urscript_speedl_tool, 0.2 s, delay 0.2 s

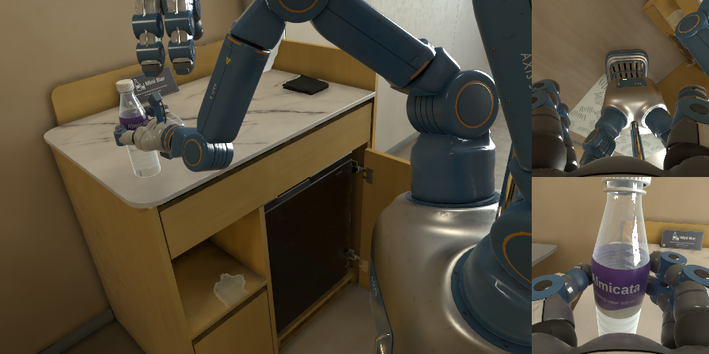R -295 340 822, -75 -1 66, 66 1 75, 49, tips 0 -37 115, 18 35 117, -13 36 117. L -101 98 477, 0 100 0, 3 0 100, 115, tips 0 72 116, 15 -71 117, -15 -71 117. Camera 1247, -4 51 86, 100 8 0

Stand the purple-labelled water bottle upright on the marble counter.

speedl(in_tool([0.000, 0.000, 0.000, 0.00, 0.00, 0.00]), a=5) # right
rq_move(133) # right
set_thumb([0.000, -0.012, 0.002]) # right
set_index([0.004, 0.009, 0.001]) # right
set_middle([-0.001, 0.009, 0.001]) # right
speedl(in_tool([0.000, 0.000, 0.000, 0.00, 0.00, 0.00]), a=5) # left
rq_move(0) # left
set_thumb([0.000, 0.000, 0.000]) # left
set_index([0.000, 0.000, 0.000]) # left
set_middle([0.000, 0.000, 0.000]) # left
